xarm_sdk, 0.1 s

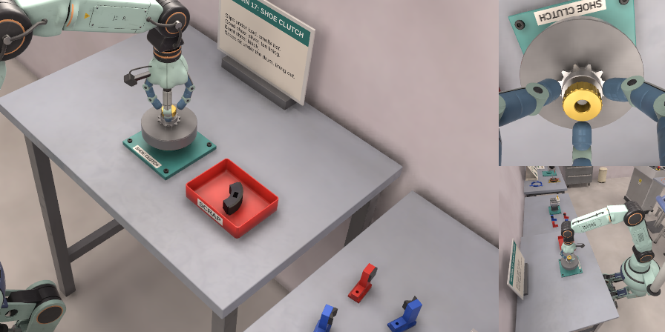R 486 63 124, 0 1 -100, 43 90 1, 41, tips 0 -28 146, 25 14 147, -25 15 147. Base. Camera 37 -1048 1155, 37 60 -71, 88 -46 6
arm.set_servo_cartesian([485.7, 62.6, 124.0, 179.6, 0.0, 154.8])
arm.set_gripper_position(246)
arm.move_thumb(0.0, -28.3, 146.2)
arm.move_index(24.8, 13.9, 146.6)
arm.move_middle(-25.0, 14.6, 146.7)
base.move(0.0, 0.0, 0.0)

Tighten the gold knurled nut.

arm.set_servo_cartesian([485.9, 63.5, 124.0, 179.6, 0.0, 182.3])
arm.set_gripper_position(247)
arm.move_thumb(0.0, -28.2, 146.2)
arm.move_index(24.6, 13.8, 146.7)
arm.move_middle(-25.4, 14.5, 146.6)
base.move(-0.2, -0.1, 0.0)
